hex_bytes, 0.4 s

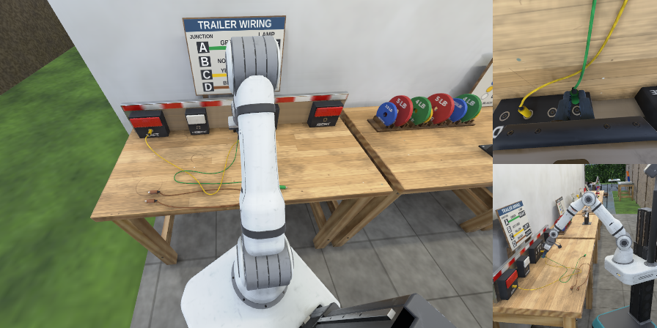R -29 599 745, -4 88 47, -100 0 -9, 13. Base. Head -37 49. Camera 656, 0 75 66, 100 0 0

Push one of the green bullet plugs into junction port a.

76A80E8477F28007E7FF8800800800800800
